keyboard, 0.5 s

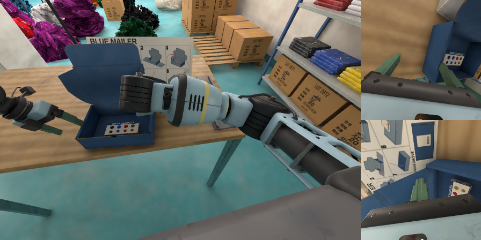R -128 329 390, -17 65 74, 14 76 -63, 0. L -408 405 307, 37 90 21, 92 -40 7, 102. Base. Head -13 50. Camera 472, 0 76 64, 100 0 0

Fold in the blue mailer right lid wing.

R> a28 f1 w42 i1 e3 L> x2
